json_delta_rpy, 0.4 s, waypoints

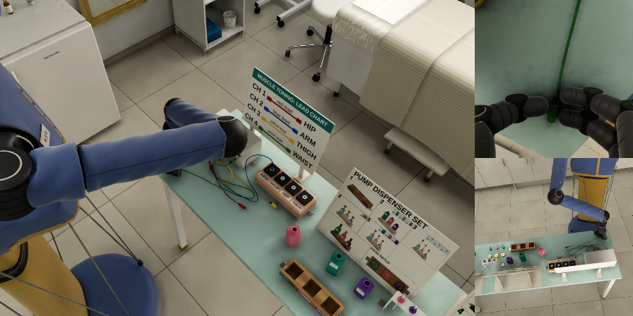R 535 169 828, -2 2 -100, -64 -77 0, 12, tips 0 -18 158, 15 16 160, -15 17 160. Base. Camera 344 -920 2337, 24 55 -80, 92 -39 0

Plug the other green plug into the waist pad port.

{"arm": {"position": {"x": -2.2, "y": 2.3, "z": -4.9}, "grip": 0.09, "thumb": {"thumb_x": 0.0, "thumb_y": -0.5, "thumb_z": 0.2}, "index": {"index_x": 0.0, "index_y": 0.6, "index_z": 0.3}, "middle": {"middle_x": 0.0, "middle_y": 0.3, "middle_z": 0.2}}}
